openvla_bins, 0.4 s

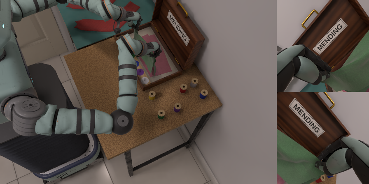R 66 -163 1183, 15 37 91, 89 -46 4, 0, tips 14 35 102, 17 47 104, 4 45 104. L -8 -304 1254, 16 37 92, -89 46 -3, 0, tips 10 -32 103, 19 -39 105, 3 -44 103. Base. Camera 1189, 0 -44 -90

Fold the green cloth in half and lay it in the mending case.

177 93 155 138 146 119 0 128 128 128 128 128 128 128 128 128 177 93 154 138 145 120 0 128 128 128 128 128 128 128 128 128 128 128 128
